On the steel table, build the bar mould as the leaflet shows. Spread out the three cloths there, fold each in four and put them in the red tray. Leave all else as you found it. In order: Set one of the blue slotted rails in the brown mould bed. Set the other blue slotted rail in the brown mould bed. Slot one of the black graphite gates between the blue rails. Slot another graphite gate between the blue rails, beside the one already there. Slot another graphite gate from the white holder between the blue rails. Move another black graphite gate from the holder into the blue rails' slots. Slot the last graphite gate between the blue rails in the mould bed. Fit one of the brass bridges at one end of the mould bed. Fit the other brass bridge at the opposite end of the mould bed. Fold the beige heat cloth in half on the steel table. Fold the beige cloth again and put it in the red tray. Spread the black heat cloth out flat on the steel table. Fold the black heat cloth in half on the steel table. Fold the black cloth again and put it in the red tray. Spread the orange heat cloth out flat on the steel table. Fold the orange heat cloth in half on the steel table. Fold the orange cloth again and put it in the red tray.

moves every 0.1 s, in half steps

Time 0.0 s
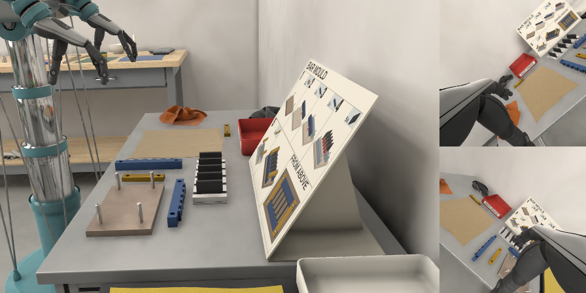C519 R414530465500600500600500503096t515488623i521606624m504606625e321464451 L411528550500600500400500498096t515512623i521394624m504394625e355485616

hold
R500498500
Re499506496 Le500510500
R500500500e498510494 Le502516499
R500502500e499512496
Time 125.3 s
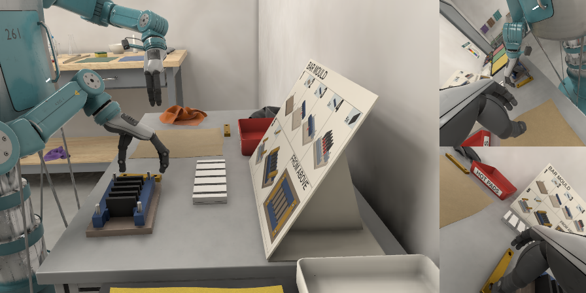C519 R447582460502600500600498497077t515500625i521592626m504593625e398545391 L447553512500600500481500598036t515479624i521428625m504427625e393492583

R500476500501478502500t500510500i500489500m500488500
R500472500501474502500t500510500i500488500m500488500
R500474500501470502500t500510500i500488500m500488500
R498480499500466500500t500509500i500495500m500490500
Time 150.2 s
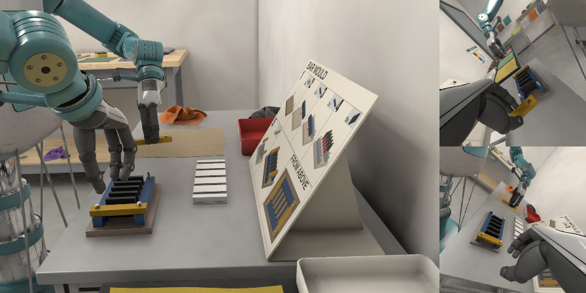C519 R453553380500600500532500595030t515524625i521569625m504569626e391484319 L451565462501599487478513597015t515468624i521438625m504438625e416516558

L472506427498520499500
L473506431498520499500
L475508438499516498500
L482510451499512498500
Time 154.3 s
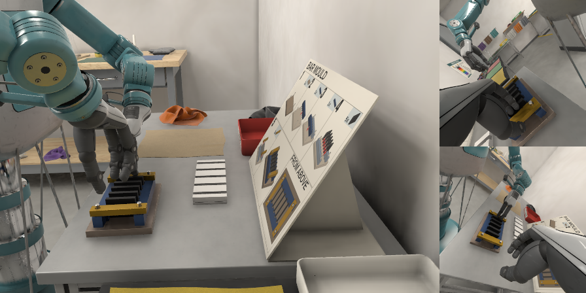C519 R453553380500600500532500595030t515524625i521569625m504569626e391484319 L445575441502599486496514599028t514481624i521438625m504438625e422525539

Lt500499500i500500501
Li500500501
hold
Li500500499
Lt500499500
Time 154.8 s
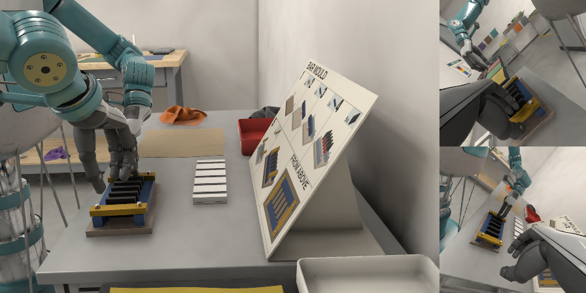C519 R453553380500600500532500595030t515524625i521569625m504569626e391484319 L445575441502599486496514599026t514480624i521439625m504438625e422525539

hold
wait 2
L499500498
hold
L499500496
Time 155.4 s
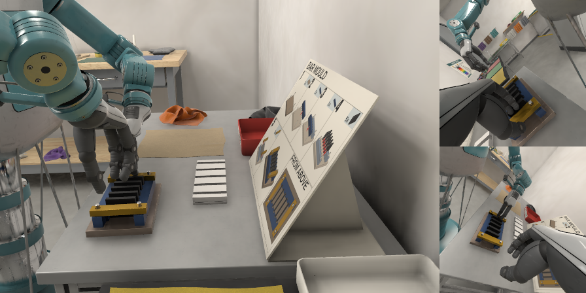C519 R453553380500600500532500595030t515524625i521569625m504569626e391484319 L445575441502599486496514599026t514479624i521438625m504438625e422525539

L501498496
L501494496
L501490498
L499486498
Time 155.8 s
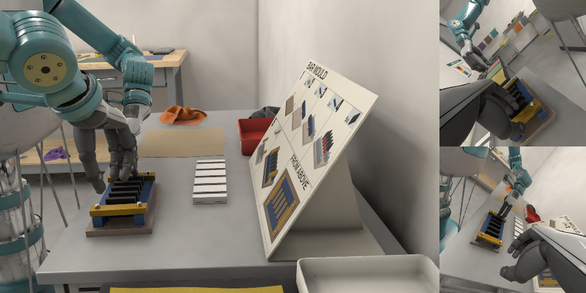C519 R453553380500600500532500595030t515524625i521569625m504569626e391484319 L445574440502599486496514599026t514479624i521438625m504438625e422525538

L500480500t500501500
L500474500
L500472500
L500472500
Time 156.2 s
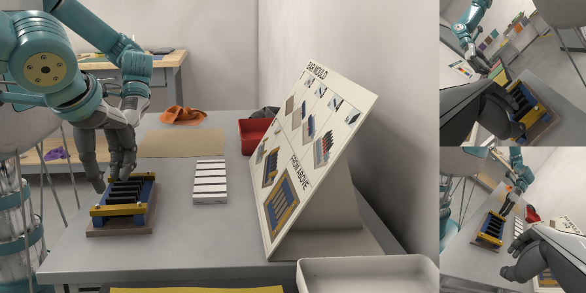C519 R453553380500600500532500595030t515524625i521569625m504569626e391484319 L445569440502599486496514599027t514480624i521438625m504438625e423523539

L500476500
L500484500
L500492500
hold
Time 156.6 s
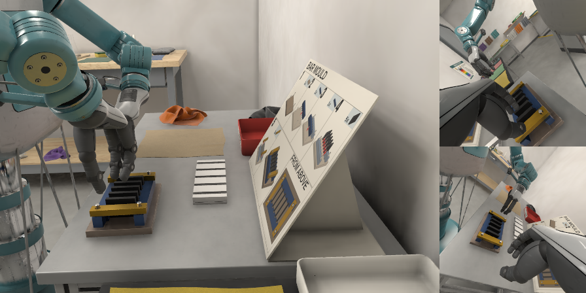C519 R453553380500600500532500595030t515524625i521569625m504569626e391484319 L445566440502599486496514599027t514480624i521438625m504438625e424522539

hold
hold
B500505500
B501515500
B502526500
